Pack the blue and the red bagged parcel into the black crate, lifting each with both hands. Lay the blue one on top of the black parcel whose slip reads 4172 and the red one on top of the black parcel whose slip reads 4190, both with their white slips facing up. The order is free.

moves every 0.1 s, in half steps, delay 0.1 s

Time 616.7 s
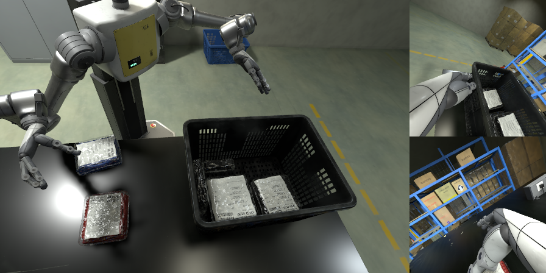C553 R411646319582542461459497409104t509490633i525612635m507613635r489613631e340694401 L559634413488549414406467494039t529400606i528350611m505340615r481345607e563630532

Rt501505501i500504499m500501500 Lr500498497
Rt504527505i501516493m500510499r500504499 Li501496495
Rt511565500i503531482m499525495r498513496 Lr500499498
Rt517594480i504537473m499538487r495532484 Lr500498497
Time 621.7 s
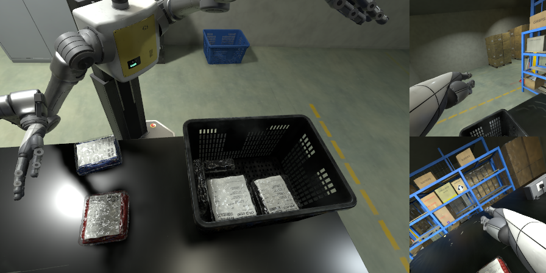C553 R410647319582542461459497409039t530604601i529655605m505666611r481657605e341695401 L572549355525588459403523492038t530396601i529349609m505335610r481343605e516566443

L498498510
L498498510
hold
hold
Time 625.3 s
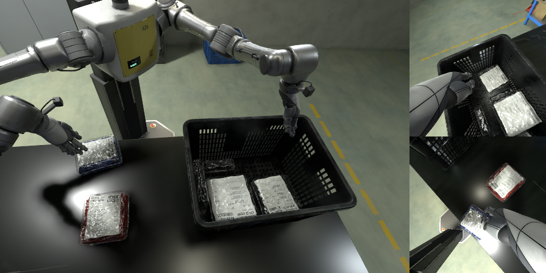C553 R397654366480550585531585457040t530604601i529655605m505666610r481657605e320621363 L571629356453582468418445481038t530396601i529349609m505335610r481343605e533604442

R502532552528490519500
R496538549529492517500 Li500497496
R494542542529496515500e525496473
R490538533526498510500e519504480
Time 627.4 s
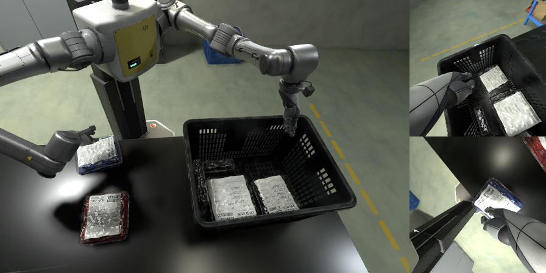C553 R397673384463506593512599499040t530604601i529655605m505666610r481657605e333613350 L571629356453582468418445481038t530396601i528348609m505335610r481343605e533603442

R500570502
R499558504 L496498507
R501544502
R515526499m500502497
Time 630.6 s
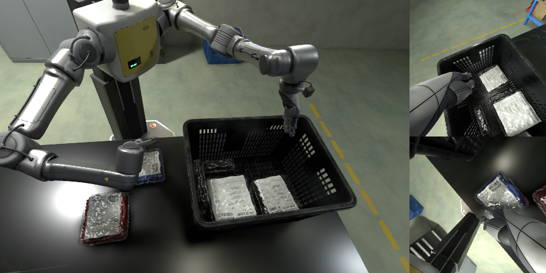C553 R448670375463506593511599499040t530604601i529655604m505667608r481656605e376644330 L571629355453582468418445481038t530396601i528348609m505335610r481343605e533604442

L443528462504494499500
L432544457506492499500
L431564463506490499500
R499498504 L434576476506490499500
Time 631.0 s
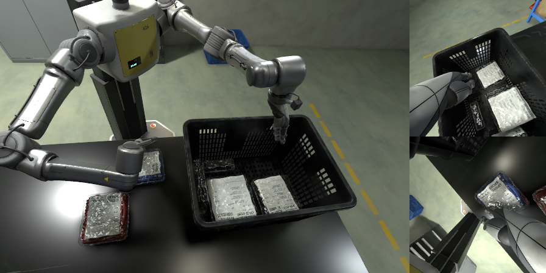C553 R448670375463505593511599499039t530604601i529655604m505665610r481656605e376644330 L563634349454583468419446477038t530396601i528348609m505335610r481343605e524604435

L439586496508490500500e504570499
Re502498499 L445584514506490499500e530572522
L454578538506490499500e554568542
L460560554506492501500e561546554
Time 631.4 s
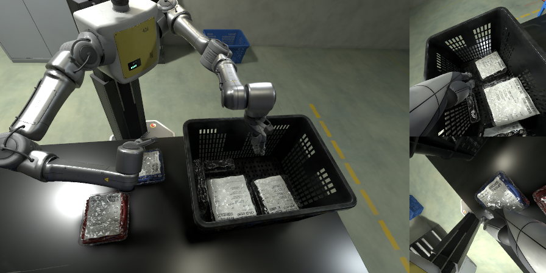C553 R447670375463505593511599499039t530604601i529655604m505665610r481656605e376644329 L549653344457585469421448467038t530396601i528348609m505335610r481343605e525618436

L471550561506494501500e557532555
L480528559e550514547
R500498502 L487512554e544504546
L491506555e543496545
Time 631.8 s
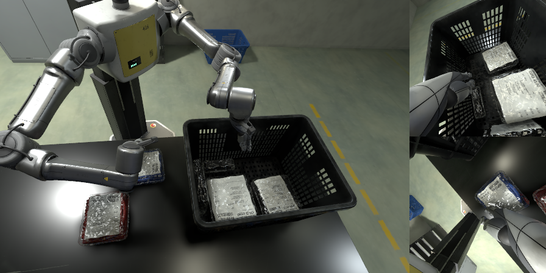C553 R447670376463505593511599499039t530604601i529655604m505665610r481656605e376643330 L542663355459586470423450461038t530396601i528348609m505335610r481343605e538626448

L493500556e541486545
L492496560e540478547
L490494566502500500500e541470553
L487496571e542458557
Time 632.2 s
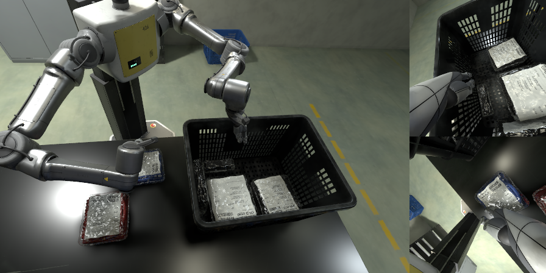C553 R448670375463505593511599499039t530604601i529655604m505665610r481656605e376643330 L540664365459586470423450461038t530396601i528348609m505335610r481343605e548625459

L487498579503498503500r490499498e540454563
L486496585501494502500r488499498e536466564
L488496585r486498497e529486558
R499498506 L490496584501494502500r486497497
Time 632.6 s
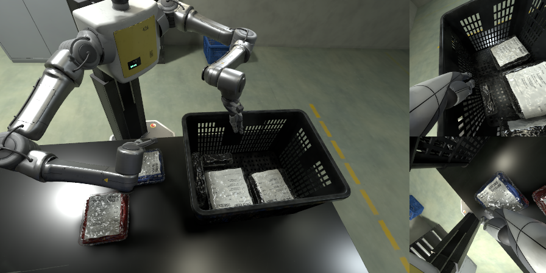C553 R448670375463505593511599499039t530604601i529655604m505665610r481656605e376643330 L537665379459586471422450462038t530396601i528348609m505334610r490347608e556617471

L492496576r487497497
L493494564r487497496
L498486533r488495494
Re505502497 L503470503r488495493e498464491
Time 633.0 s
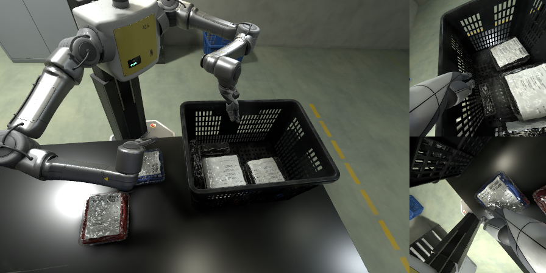C553 R448670375463505593511599499039t530604601i529655604m505665610r481656605e376643330 L535664393458586470423449462038t530396601i528348609m505334610r486347609e561617483

L506444485r489495493e491432477
L504424483r491497494e489424479
L503410486r494498497e485410484
L502410492r505501502e484420488
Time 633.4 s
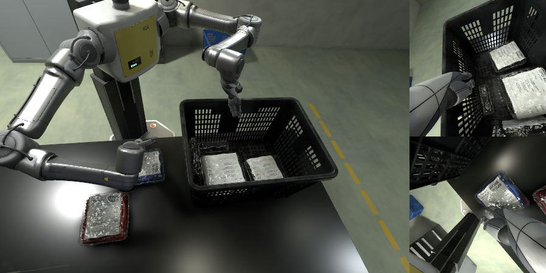C553 R447670375463505593511599499039t530604601i529655604m505665610r481656605e376643329 L535655391458586470424449460038t530396601i528348609m505334610r473342602e560607481

L501418496r508502504e484432490
L500436500r508503504e484438496
R501498502 L502460500e488454499
hold
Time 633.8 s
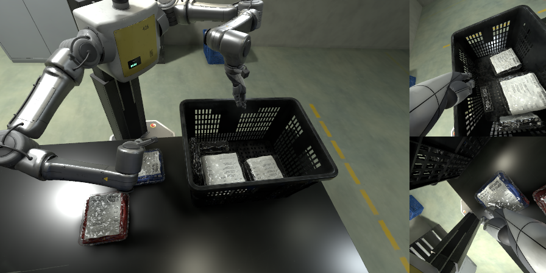C553 R447670375463505593511599499039t530604601i529655604m505665610r481656605e376643329 L535639389459586470424449460038t530396601i528348609m505334610r479343604e557591480

Lr501500500
hold
R499498504
hold
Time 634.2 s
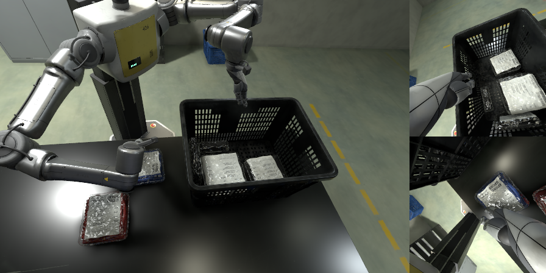C553 R448670375463505593511599499039t530604601i529655604m505665610r481656605e376643329 L536637389459586470424449460038t530396601i528348609m505334610r481344605e556588481

hold
hold
L501498502
hold
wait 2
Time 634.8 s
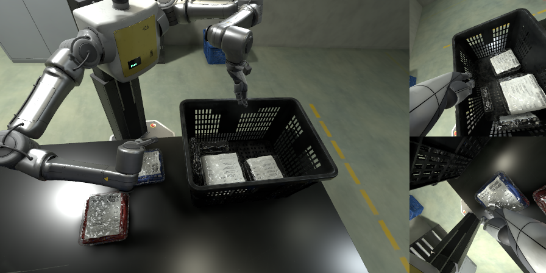C553 R448670376463505593511599499039t530604601i529655604m505665610r481656605e376643329 L536637389459586470424449460038t530396601i528348609m505334610r481344605e556588481

R496502501495508503500 L495490503500506502500
R492506500492516506500 L489480502497510505500
R488508499489522510500 L479472501496514509500
R488510497487526513500 L471468499495516511500
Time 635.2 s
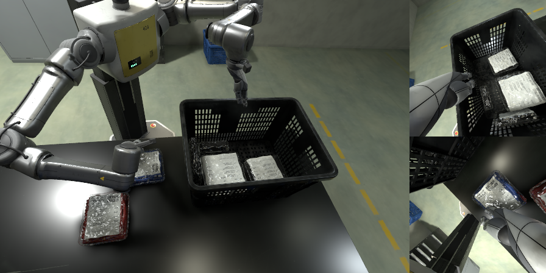C553 R447671375468507594509600495039t530604601i529655604m505665610r481656605e374641330 L535635389456585471423448463038t530396601i528348609m505334610r481344605e556588481

R489510495484530515500 L464464497495518513500
R491510494485530513500 L454466495493518513500
R494510492485532513500 L444466493493518513500
R494512492485532513500 L436468491493516511500
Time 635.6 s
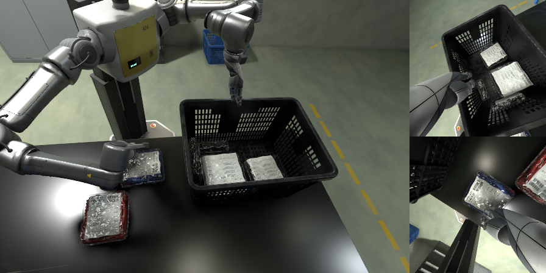C553 R446674374489516598496599484039t530604601i529655604m505665610r481656605e366635331 L525627388444579474424439476038t530396601i528348609m505334610r481344605e556587480

R494512492483532512500 L431472489491516510500
R496510491483532510500 L422474489491514512500
R500508490484532508500 L416480488491512512500i500497496
R500508490484532508500 L413484487489510510500
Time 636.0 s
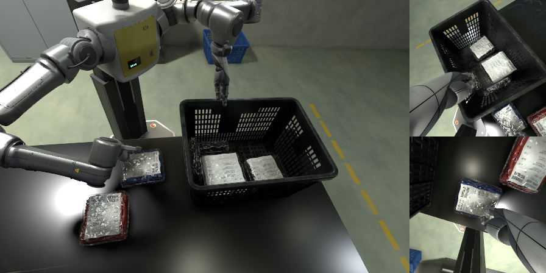C553 R446678371510527596483595475039t530604601i529655604m505665610r481656605e359627333 L510622385436573476428432488038t530396601i528348609m505334610r481344605e554586476

R501508488484532508500 L407492484489510510500
R501510488484532508500 L405496483487508509500
R503508486482534506500 L401506484487506509500
R501508488483534504500 L403514485486506509500
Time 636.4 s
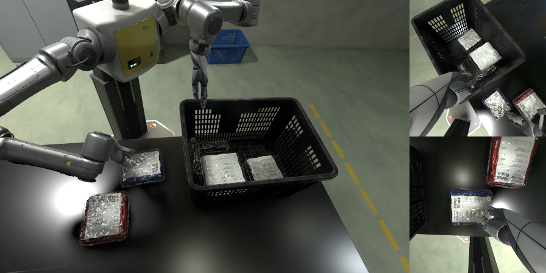C553 R447680368527538589472591470039t530604601i529655604m505665610r481656605e355619334 L493620381430567476431428497038t530396601i528348609m505335610r481344605e551586470

R501508488483534504500 L403526485484504506500
R501508488485534503500 L407538486484502506500
R501508486485534501500 L413552487483500504500
R497508485485534501500 L421564487483496504500
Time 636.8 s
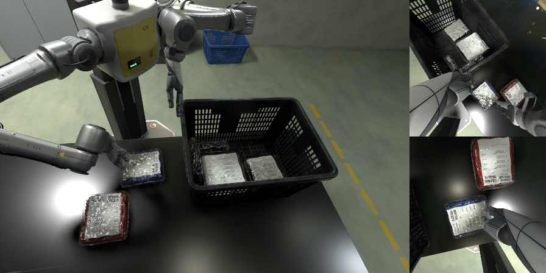C553 R448683364548549572461586468039t530604601i529655604m505665610r481656605e352610337 L470627376426561470435425508038t530396601i528348609m505335610r481344605e547590461

R497508489485532501500 L432578490481494502500
R494508490488530499500 L447588491482494500500
R494506492490528498500 L462590495484496500500e488638466
R491506494492526498500 L474590498484494498500e483694475
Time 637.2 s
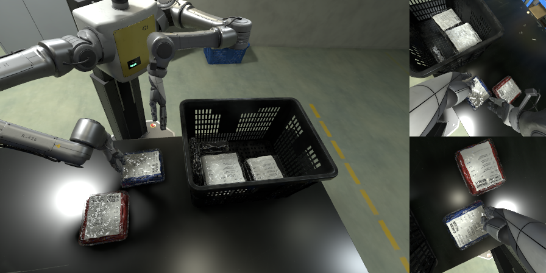C553 R448685360563555555454584470039t530604601i529655604m505665610r481656605e350602339 L456643373427556461435426516038t530396601i528348609m505334610r481344605e544601454

R489506493492524498500 L488596499484492498500e477698494
R487504495495522497500 L496604501483490496500e474666512
R484504496495522495500 L503610505484490496500e481636528
R484504498495520495500 L511610507485490494500e484618539
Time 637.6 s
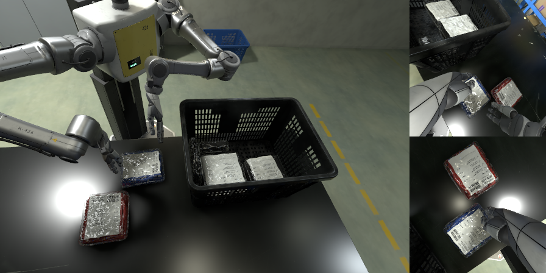C553 R447687358573555541451583474039t530604601i529655604m505665610r481656605e350593341 L454663372430552452433429521038t530396601i528348609m505335610r481344605e540637452

R484504498497518497500 L519608507487490495500e475630552
R486504499499516498500 L523602506487492495500e460646564
R487502501499514498500 L523588506489492495500e451636566
R489500502499510498500 L521570507493492496500e462594555
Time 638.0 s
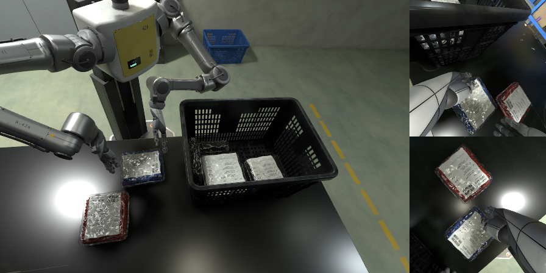C553 R444688356579554530451584479039t530604601i529655604m505665610r481656605e351586344 L458685372434550444429433524038t530396601i528348609m505334610r481344605e535664462

R493500502 L513540507497494497500i501497496e480546530
R496500501500502500500 L507516504e493516511
hold
hold
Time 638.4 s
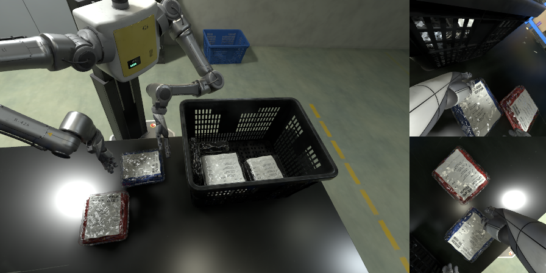C553 R443688356581553527451585481039t530604601i529655604m505665610r481656605e351584344 L460692373436549440428435524038t530396601i529348609m505335610r481344605e530677470

hold
L499498504
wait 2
R500498502498500500500
R498498500e494510499
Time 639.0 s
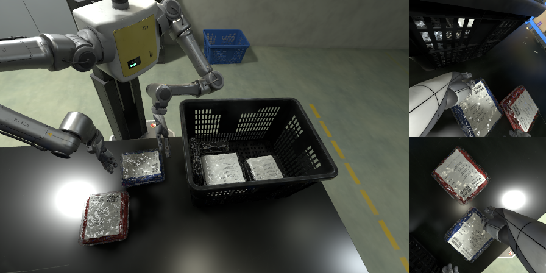C553 R443688356580553527451585481039t530604601i529655604m505665610r481656605e351584344 L460692373437549440428435523038t530396601i529348609m505335610r481344605e530677470

Re490512500
R498498500500502500500
hold
R498498500e490512500
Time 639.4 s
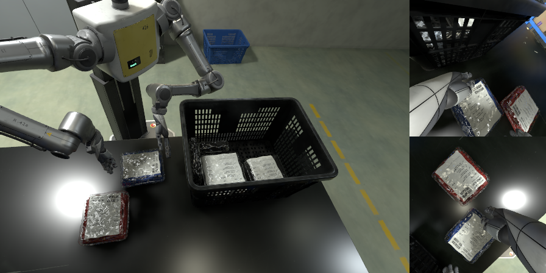C553 R442688355581553526450585481039t530604601i529655604m505665610r481656605e350585345 L460692373437549440428435523038t530396601i529348609m505335610r481344605e530677470

hold
R501498502
R501500504
R502500507
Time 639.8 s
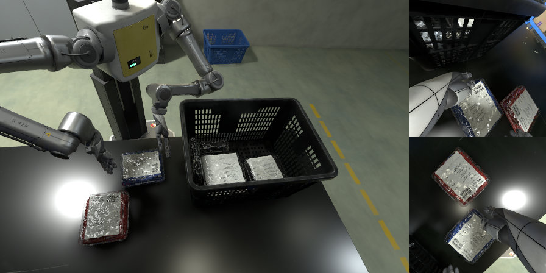C553 R442688355581553526450585481039t530604601i529655604m505665610r481656605e349586345 L460692373437549440428435523038t530396601i529348609m505335610r481344605e530677470

Re497514497
R502498507500498500500
hold
hold
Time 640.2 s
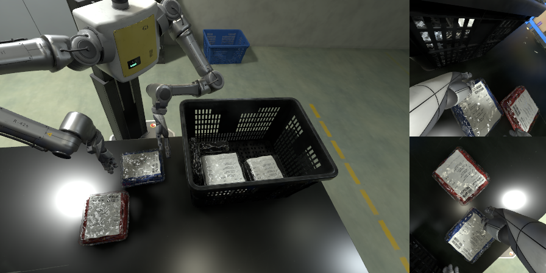C553 R443688356581553526451585480039t530604601i529655604m505665610r481656605e348587344 L460692373437549440428435523038t530396601i529348609m505335610r481344605e530677470

hold
hold
R500512502502502500500 L500514502
R500530502502502499500 L500530502498502500500
R500546500502502499500 L500548500498504500500
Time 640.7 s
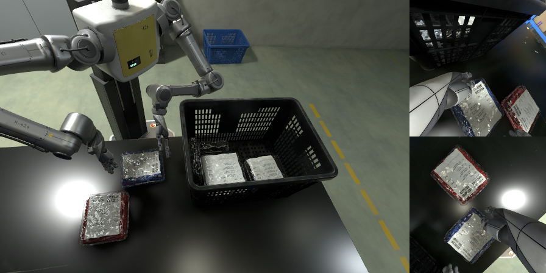C553 R443690356581553526450585482039t530604601i529655604m505665610r481656605e349588344 L460694373437549440428435523038t530396601i529348609m505335610r481344605e529677470

R502554500503502497500 L499556498498504500500e494518517
R503554503505504497500 L494558499500504500500e488520516
R509548506 L490550500e473532516
R520530509e528534476 L476530496e457540508
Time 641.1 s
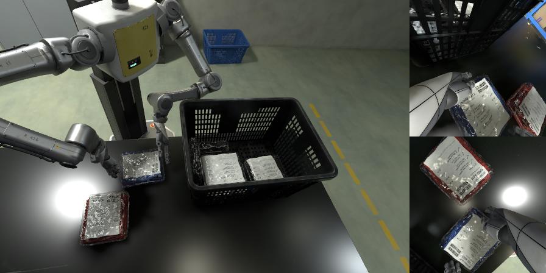C553 R444701356582550526452587485039t530604601i529655604m505665610r481656605e352596339 L459706372435549442428435526038t530396601i529348609m505334610r481344605e528682474

R532510512 L466510494e457528492
R536498513 L465498492
R532498514 L469498492i500497496
R526496512i500498503 L472498495i500497495r500501502
